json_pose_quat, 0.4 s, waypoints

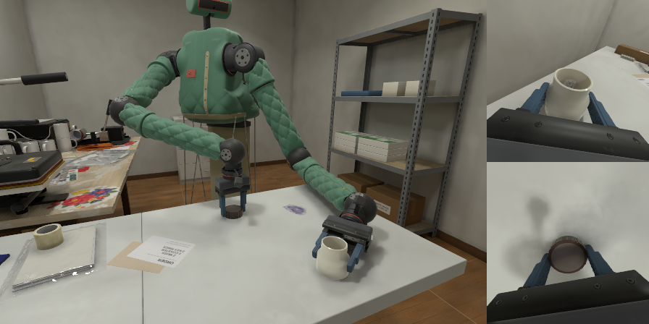R 551 410 744, 0 0 -100, 82 -57 0, 65. L 703 758 762, 95 -21 -24, -22 -98 0, 70. Camera 1238 801 1134, -86 -44 -26, -45 89 -2
{"right": {"position": [0.551, 0.410, 0.744], "rotation": [0.002, 0.886, 0.463, -0.001], "gripper": 0.065}, "left": {"position": [0.703, 0.758, 0.762], "rotation": [0.068, 0.782, -0.088, 0.613], "gripper": 0.070}}

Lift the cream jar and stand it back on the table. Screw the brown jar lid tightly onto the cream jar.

{"right": {"position": [0.552, 0.411, 0.797], "rotation": [0.002, 0.886, 0.463, 0.000], "gripper": 0.050}, "left": {"position": [0.694, 0.738, 0.789], "gripper": 0.056}}
